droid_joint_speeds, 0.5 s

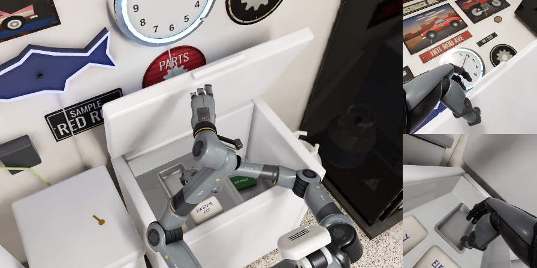R joints 61 33 -55 83 -143 65 -130, 642 24 157, 9 2 -100, 98 18 10, 41, tips 16 18 124, 26 75 124, 6 76 124, -15 76 121. L joints 82 25 -19 105 25 -85 37, 592 -12 718, 70 -29 -66, -61 25 -75, 46, tips 17 -7 119, 28 -91 122, 6 -48 98, -13 -39 84. Torso joints 539. Camera -89 385 1599, 53 -30 -80, -49 -87 0

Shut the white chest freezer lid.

[0.00, 0.00, 0.00, 0.00, 0.00, 0.00, 0.00, 0.57, 0.000, 0.000, 0.000, 0.000, 0.000, 0.000, 0.000, 0.000, 0.000, 0.000, 0.000, 0.000, 0.00, 0.00, 0.00, 0.00, 0.00, 0.00, 0.00, 0.00, 0.000, 0.016, -0.003, 0.000, -0.013, -0.001, 0.000, -0.070, 0.012, -0.010, -0.110, 0.029, 0.000]
